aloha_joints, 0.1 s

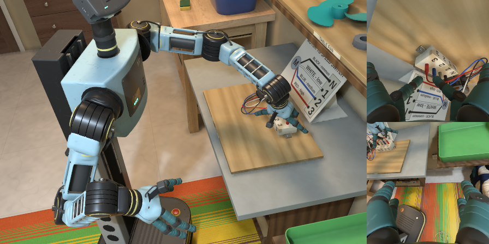R joints -22 20 65 142 -91 103 -110, 316 -366 216, 64 42 -64, 40 -90 -19, 112, tips 19 -66 131, 19 66 131, -19 66 131, -19 -66 131. L joints 82 9 -89 60 -121 96 -156, 602 121 108, 20 39 -90, -89 45 0, 112, tips 19 92 115, 19 -92 115, -19 -17 131, -19 17 131. Torso joints 699. Base. Camera 470 -852 947, -18 73 -66, 98 17 -8
[1.423, 0.160, -1.551, 1.043, -2.115, 1.677, -2.724, 1.00, 0.019, 0.092, 0.115, 0.019, -0.092, 0.115, -0.019, -0.017, 0.131, -0.019, 0.017, 0.131, -0.383, 0.347, 1.138, 2.472, -1.594, 1.791, -1.914, 1.00, 0.019, -0.066, 0.131, 0.019, 0.066, 0.131, -0.019, 0.066, 0.131, -0.019, -0.066, 0.131, 0.699, 0.000, 0.000, 0.000]

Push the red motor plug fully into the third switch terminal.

[1.478, 0.169, -1.496, 1.176, -2.012, 1.782, -2.633, 1.00, 0.019, 0.092, 0.115, 0.019, -0.092, 0.115, -0.019, -0.017, 0.131, -0.019, 0.017, 0.131, -0.383, 0.347, 1.138, 2.473, -1.593, 1.792, -1.913, 1.00, 0.019, -0.066, 0.131, 0.019, 0.066, 0.131, -0.019, 0.066, 0.131, -0.019, -0.066, 0.131, 0.699, 0.000, 0.000, 0.000]
